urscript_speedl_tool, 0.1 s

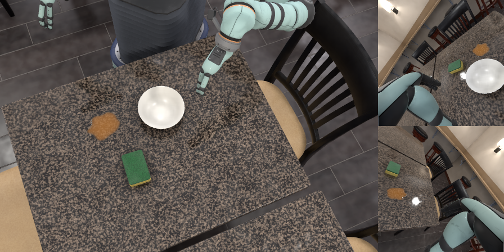R -298 935 678, 0 100 0, -37 0 -93, 81, tips 13 -10 103, 18 89 104, 3 90 105. L 115 985 516, 6 100 -6, 56 2 83, 81, tips 13 10 103, 18 -89 104, 3 -90 105. Camera 1966, 6 93 36, 100 -6 0

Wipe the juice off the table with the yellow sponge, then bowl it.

speedl(in_tool([0.002, 0.006, 0.002, 0.00, 0.00, 0.00]), a=5) # right
rq_move(0) # right
set_thumb([0.000, 0.000, 0.000]) # right
set_index([0.000, 0.000, 0.000]) # right
set_middle([0.000, 0.000, 0.000]) # right
speedl(in_tool([0.049, -0.217, 0.070, 0.10, -0.18, 0.51]), a=5) # left
rq_move(0) # left
set_thumb([0.000, 0.000, 0.000]) # left
set_index([0.000, 0.000, 0.000]) # left
set_middle([0.000, 0.000, 0.000]) # left
